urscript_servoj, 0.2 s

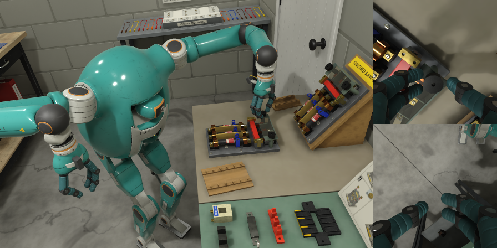R joints 105 121 -65 126 116 -95 -60, 331 -405 173, 0 0 -100, -5 100 0, 17, tips 0 -17 145, 12 16 146, -12 16 147. L joints 90 83 -56 110 97 -94 -50, 472 295 78, -1 0 -100, 17 99 0, 31, tips 0 25 146, 12 -23 146, -12 -24 147. Torso joints 409. Base. Camera 965 -594 772, -59 56 -59, 74 66 -11
servoj([1.8377, 2.1115, -1.1411, 2.1905, 2.0186, -1.6610, -1.0547]) # right
rq_move(221) # right
set_thumb([0.000, -0.017, 0.145]) # right
set_index([0.012, 0.016, 0.146]) # right
set_middle([-0.012, 0.016, 0.147]) # right
servoj([1.5724, 1.4433, -0.9694, 1.9222, 1.6894, -1.6484, -0.8664]) # left
rq_move(193) # left
set_thumb([0.000, 0.025, 0.146]) # left
set_index([0.012, -0.023, 0.146]) # left
set_middle([-0.012, -0.024, 0.147]) # left
set_torso([0.409])
set_base([0.000, 0.000, 0.0000])

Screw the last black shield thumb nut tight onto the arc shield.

servoj([1.8357, 2.1107, -1.1439, 2.1910, 2.0168, -1.6583, -1.0549]) # right
rq_move(222) # right
servoj([1.5934, 1.4488, -1.0026, 1.9257, 1.6928, -1.6345, -0.3410]) # left
rq_move(192) # left
